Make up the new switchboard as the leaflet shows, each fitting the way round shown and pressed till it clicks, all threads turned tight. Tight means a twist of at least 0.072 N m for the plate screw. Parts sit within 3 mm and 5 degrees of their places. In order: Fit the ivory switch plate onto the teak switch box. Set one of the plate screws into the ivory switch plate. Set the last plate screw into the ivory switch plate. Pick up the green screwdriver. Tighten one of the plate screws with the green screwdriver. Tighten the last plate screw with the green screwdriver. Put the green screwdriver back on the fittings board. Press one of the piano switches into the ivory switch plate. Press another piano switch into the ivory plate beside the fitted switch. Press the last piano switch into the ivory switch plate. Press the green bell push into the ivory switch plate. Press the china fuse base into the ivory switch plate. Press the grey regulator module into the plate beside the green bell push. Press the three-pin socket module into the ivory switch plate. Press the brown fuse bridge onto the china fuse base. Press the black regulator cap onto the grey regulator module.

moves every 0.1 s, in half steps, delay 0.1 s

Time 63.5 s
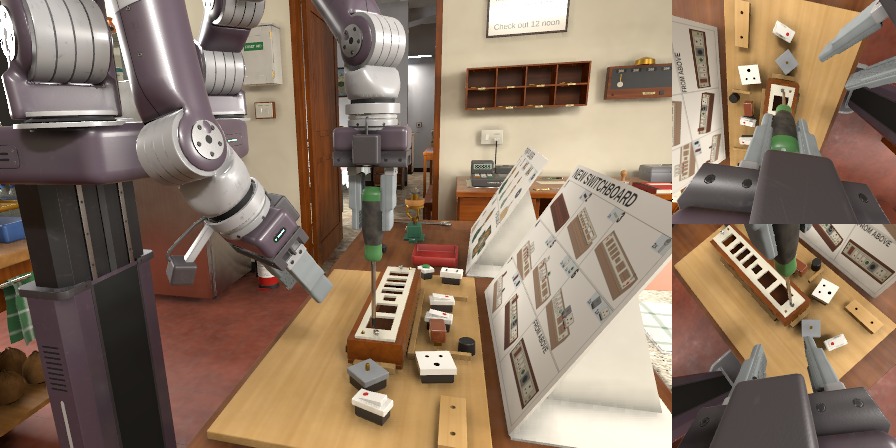C514 R490553377546579542567500426051e444443369 L510539390499600499400499508030e479436433

L498498501500384500500
L498496501500384500500
L499496503500384500500
L499498503500384500500
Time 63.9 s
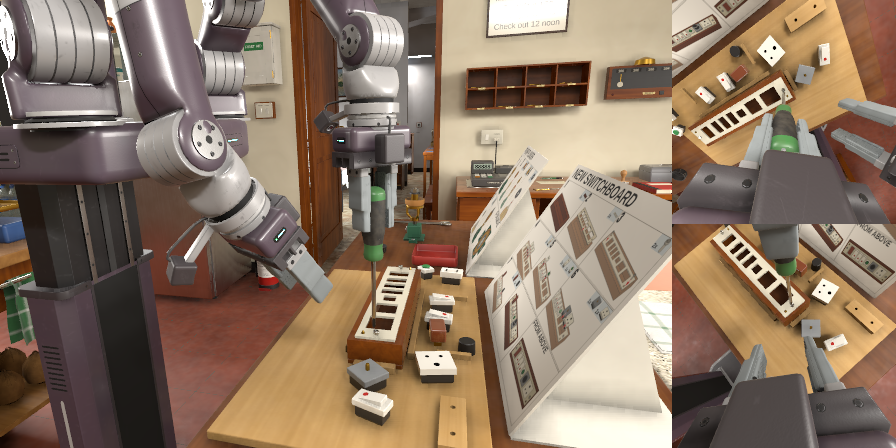C514 R490553377546579542567500426051e444443369 L510539390500600499430499429030e478436433

L499498503500384500500
L498498501497384499500
L498498501497384499500
L499498503500386500500
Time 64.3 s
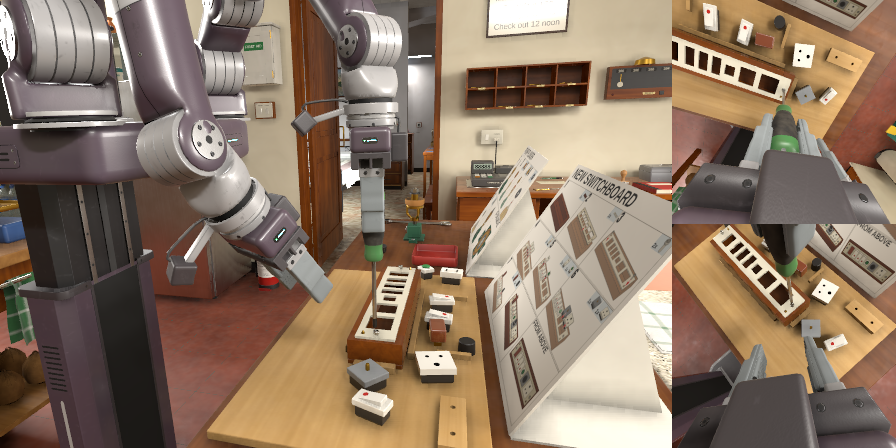C514 R490553377546579542567500426051e444443369 L510539389501600499510499400030e478436433

L498498504500386500500
L499496503500384500500
L499496503500392500500
L499498503500432500500
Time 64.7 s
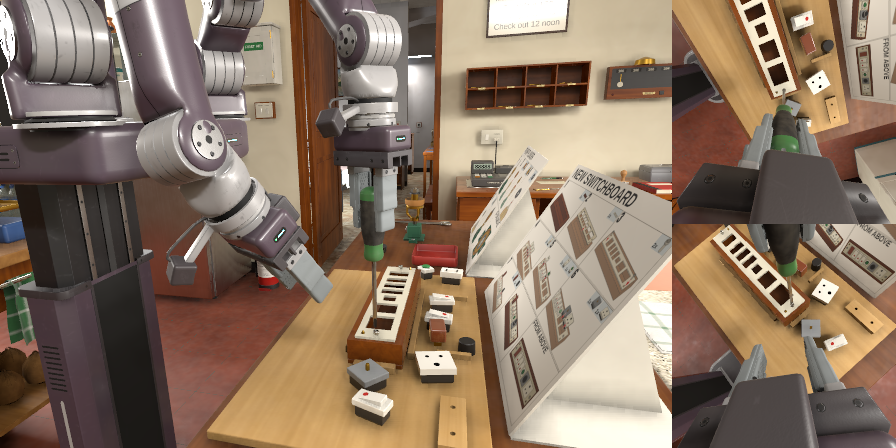C514 R490553377546579542567500426051e444443369 L510539390501600501575500434030e478436433

hold
Le502490496
L498498504499500498500
L498498504
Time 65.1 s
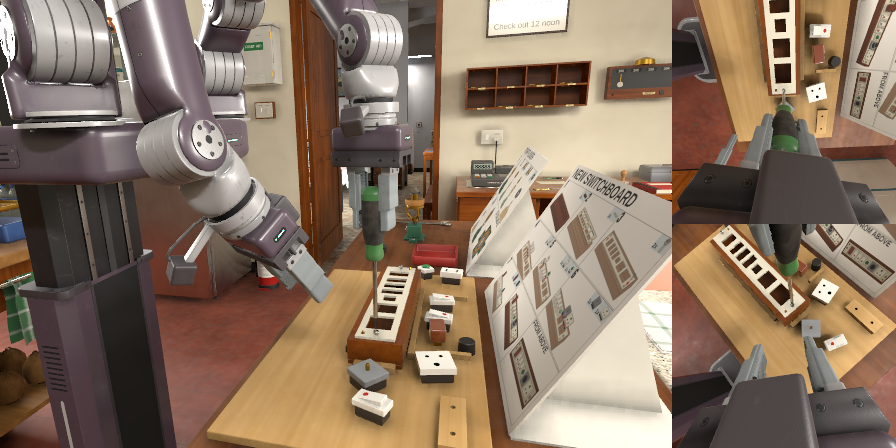C514 R490553377546579541567500426051e444443369 L510539390501600501587499450030e478436432

hold
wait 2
L499504503
L498510504
L497512502
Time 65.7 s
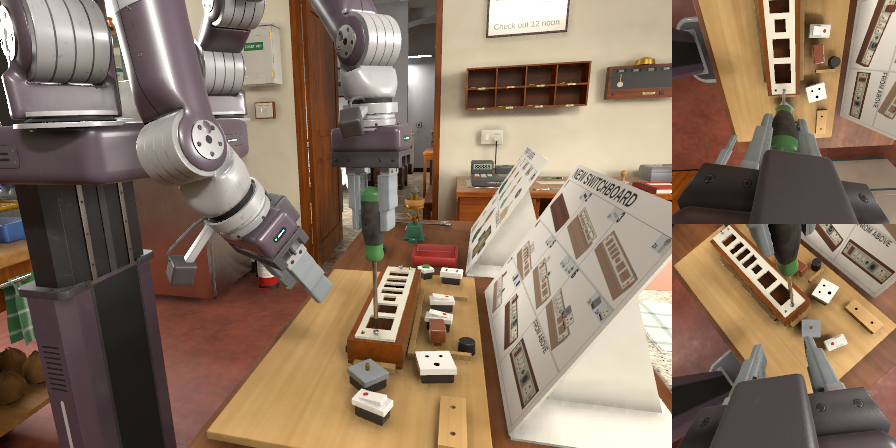C514 R490553377546579541567500426051e444443369 L510540390502600501587499450030e478436432

L498508501500508500500
L499504503498548501500
L498504504498592501500
L497504502500614500500
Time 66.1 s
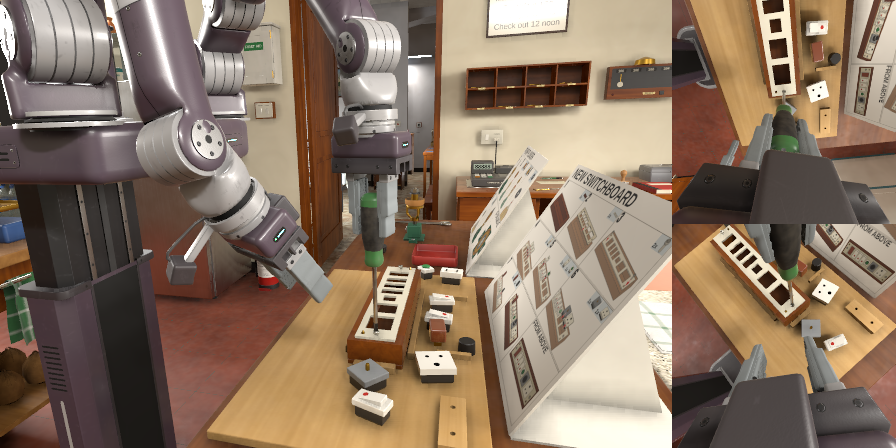C514 R490553377546579541567500426051e444443369 L510541390502600500572499431030e478437432

L498504501500618500500
L497504502501618502500
L497504502498620501500
L495504503498620501500
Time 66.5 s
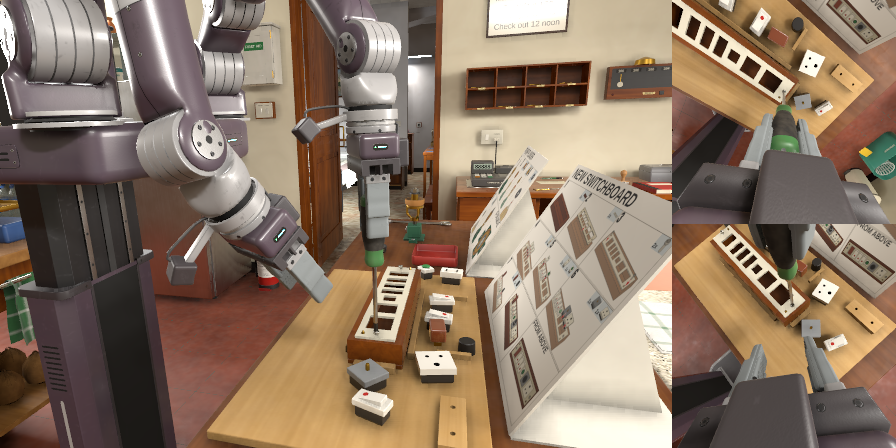C514 R490553377546579542567500426051e444443369 L510541390502600500492500400030e478437432

L495504503499618503500
L497504502501618502500
L495504503501620502500
L495504503499620503500
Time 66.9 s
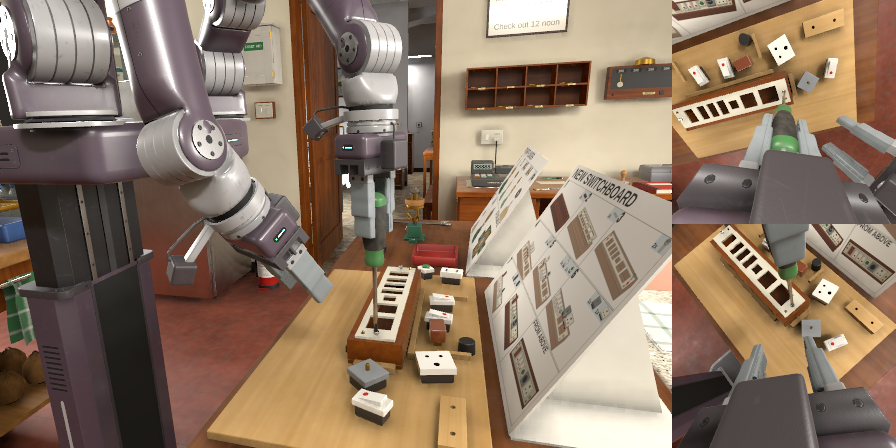C514 R490553377546579541567500426051e444443369 L510541390501600499418500443030e479437432

L496504505499618503500
L496504505499618503500
L496504505501620502500
L496504505501620502500
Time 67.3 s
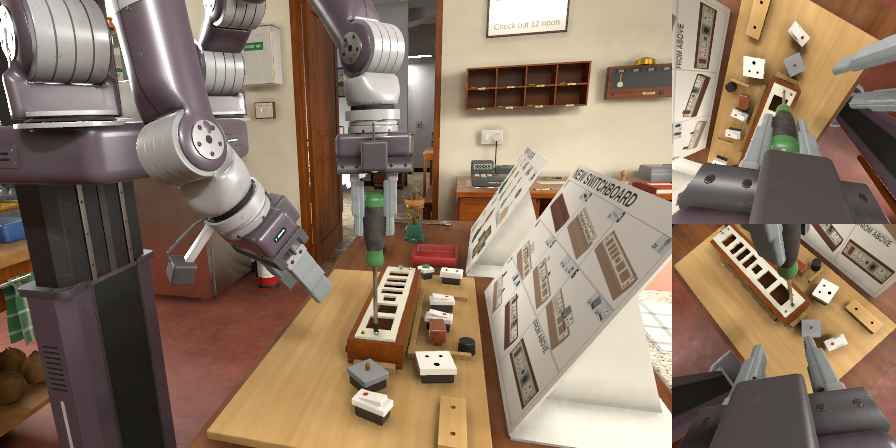C514 R490553377546579541567500426051e444443369 L510541390499600499404500528030e479437432

L496504505501618502500
L496504505501618502500
L496504505501620502500
L497504506501620502500
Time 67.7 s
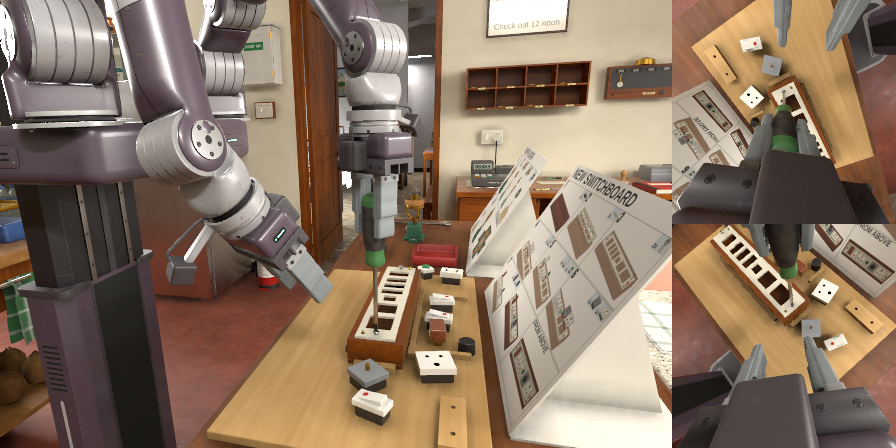C514 R490553377546579541567500426051e444443369 L510541390499600500451500587030e479438432

L497504506501618502500
L497504506500618500500
L498502504502610499500
L498494504503562501500
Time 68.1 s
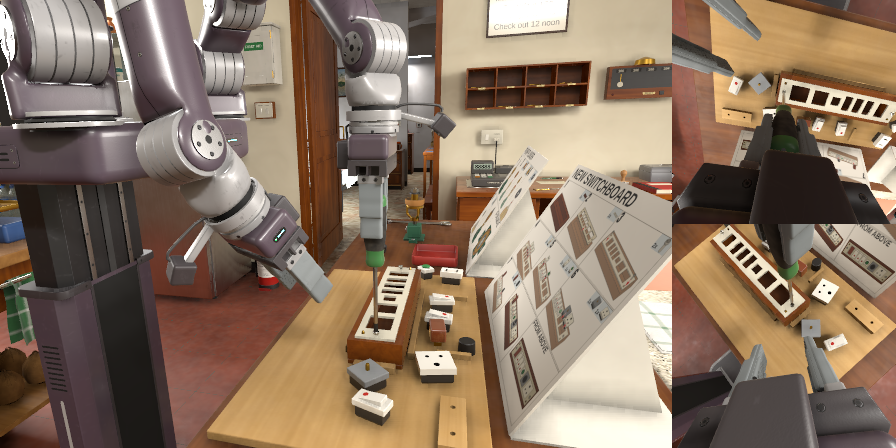C514 R490553377546579541567500426051e444443369 L510541390499600501546500589030e479438432

L498486505501502502500
L498484505500444500500
L498490504500404500500
L497496502500390500500
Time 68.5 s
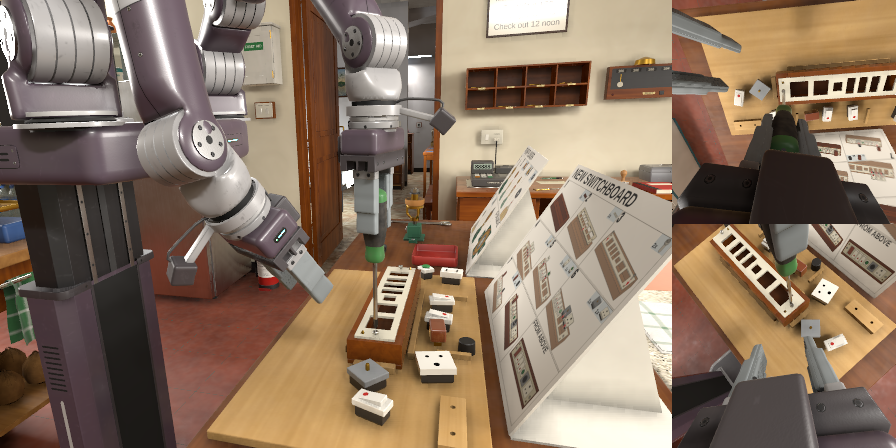C514 R490553377546579542567500426051e444443369 L510540390499600501544499590030e479437433

L497498502500386500500
L497498502500384500500
L498498501500384500500
L499498503500386500500
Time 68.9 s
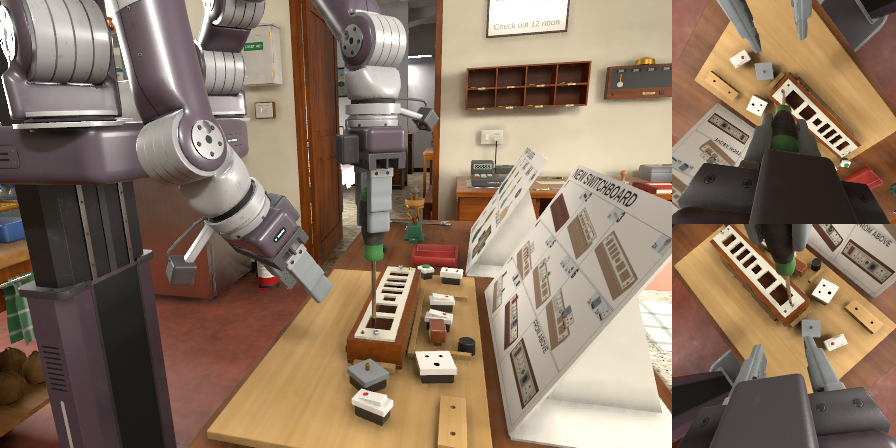C514 R490553377546579542567500426051e444443369 L510539390498600500451499587030e479436433

L499498503500386500500
L498498501500384500500
L498498501500384500500
L498496501500384500500
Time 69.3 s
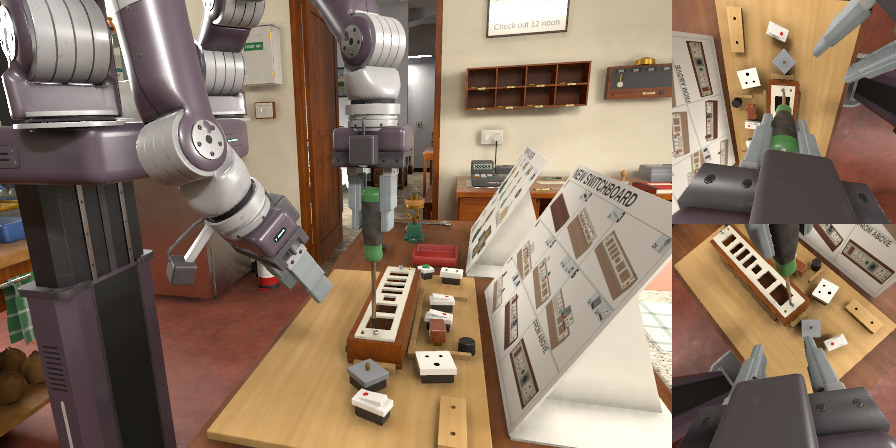C514 R490553377546579541567500426051e444443369 L510540390499600499404499530030e478436433

L499496503500384500500
L498498504500386500500
L498498504498386501500
L498498501498384501500
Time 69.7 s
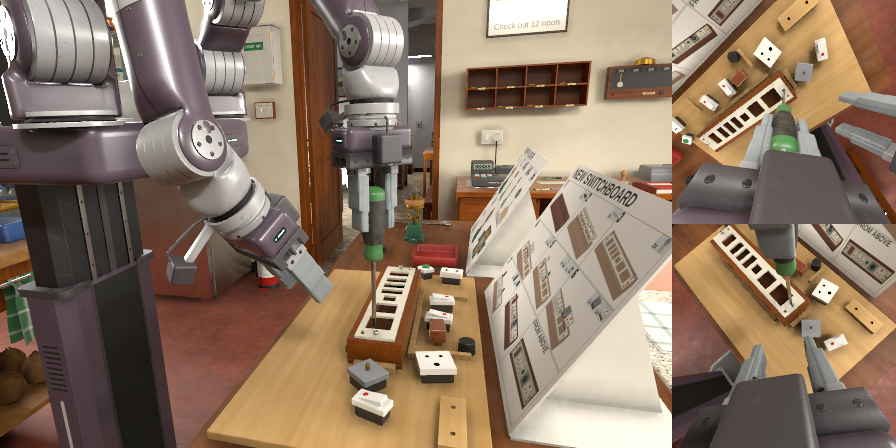C514 R490553377546579542567500426051e444443369 L510539390500600499422499437030e478436433

L498498501500384500500
L499498503500384500500
L499498503500384500500
L499498503500384500500
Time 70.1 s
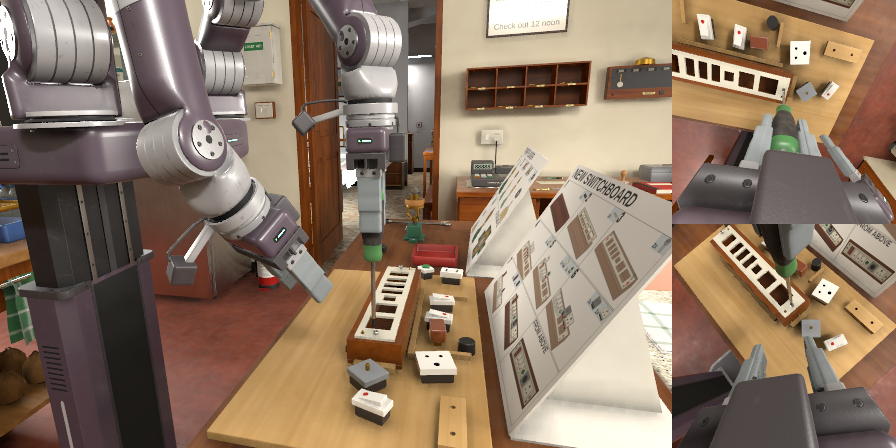C514 R490553377546579542567500426051e444443369 L510539390501600499499499400030e478436433

L499498503499384498500
L499498503499384498500
L499498503500394500500
L499498503500434500500
